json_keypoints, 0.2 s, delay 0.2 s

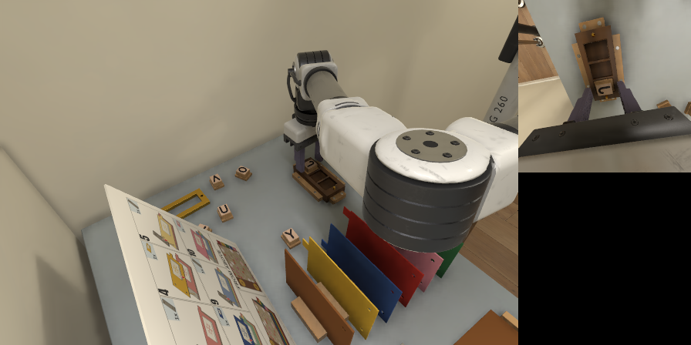R 448 -356 844, 0 0 -100, 100 2 0, 46. Base. Camera 812 63 1350, -34 -63 -70, -83 55 -8
{"arm": {"points": [448.2, -356.0, 963.8, 415.3, -356.9, 843.8, 481.0, -355.4, 843.8]}, "base": [0.0, 0.0, 0.000]}

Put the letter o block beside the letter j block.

{"arm": {"points": [465.8, -372.8, 989.4, 437.2, -389.0, 869.5, 494.6, -357.1, 869.4]}}
